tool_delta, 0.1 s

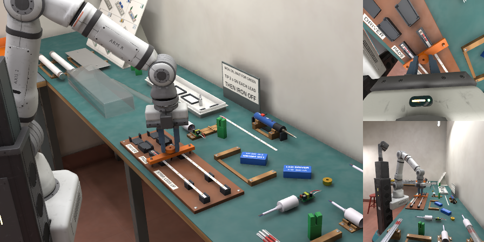R -88 709 1314, 0 100 0, 100 0 -1, 26. Base. Camera 761, -4 43 90, 100 8 0

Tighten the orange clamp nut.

R501500500500500556474 B500500500
